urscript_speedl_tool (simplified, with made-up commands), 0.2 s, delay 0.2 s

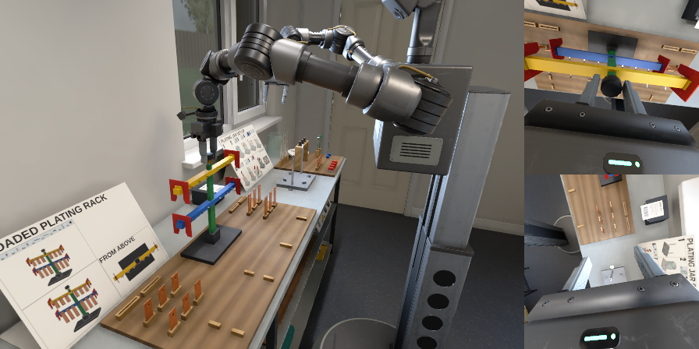R 56 177 1407, -15 92 -35, -93 -1 37, 76. L -170 308 960, 0 100 0, 45 0 90, 41. Base. Camera 654, 0 36 93, 100 -1 0

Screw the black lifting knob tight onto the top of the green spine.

right: speedl(in_tool([0.000, 0.000, 0.000, 0.00, 0.00, 0.00]), a=5)
right: rq_move(78)
left: speedl(in_tool([0.002, 0.001, -0.001, 0.00, -0.01, -0.56]), a=5)
left: rq_move(160)
set_base([0.000, 0.000, 0.00])
